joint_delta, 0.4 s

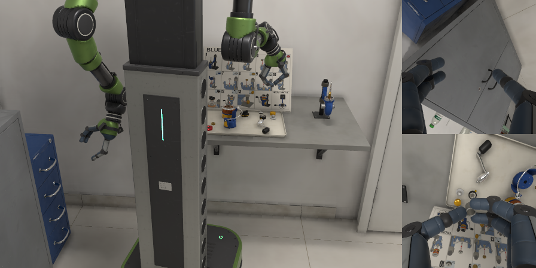R joints 5 -20 110 -33 -69 -118, 366 -297 940, 0 2 -100, -50 87 2, 4, tips 0 -11 129, 12 10 131, -12 9 131. L joints -16 -46 81 5 -67 85, -82 341 784, -23 66 -72, -54 -70 -47, 72, tips 0 45 145, 12 -44 146, -12 -44 146. Torso joints 824. Base. Camera -1352 -450 1567, 86 23 -45, 26 -97 0

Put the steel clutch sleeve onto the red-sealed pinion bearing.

R674620455454328603496t500503499i500498499m500498499 L501500500499500499501t500500500i500500500m500500500
